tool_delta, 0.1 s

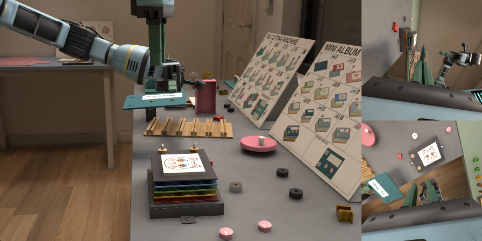R -43 86 733, 1 100 0, -15 0 -99, 24. L -20 206 988, 3 6 -100, -7 -100 -6, 3. Base. Camera 348, 0 27 96, 100 0 0

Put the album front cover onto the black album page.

R492483504499500477500 L503496503495507493497
